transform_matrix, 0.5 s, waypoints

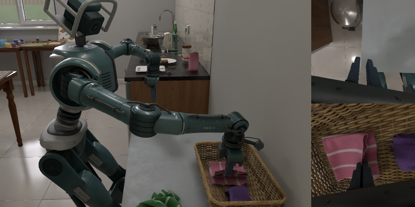R 585 -310 810, 1 18 -98, 0 -98 -18, 2. L 321 258 891, 0 0 -100, -18 -98 0, 16. Base. Camera 318 -1151 1395, 1 93 -36, 100 -1 -1
right matrix: 1.000 -0.004 0.009 0.585 -0.005 -0.984 0.178 -0.310 0.009 -0.178 -0.984 0.810; gripper: 0.002
left matrix: 0.984 -0.181 0.000 0.321 -0.181 -0.983 -0.002 0.258 0.000 0.002 -1.000 0.891; gripper: 0.016
base: 0.000 0.000 0.000

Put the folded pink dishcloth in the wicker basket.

right matrix: 1.000 -0.004 0.013 0.582 -0.006 -0.988 0.152 -0.311 0.013 -0.152 -0.988 0.835; gripper: 0.000
left matrix: 0.984 -0.181 -0.001 0.320 -0.181 -0.984 -0.002 0.258 0.000 0.002 -1.000 0.891
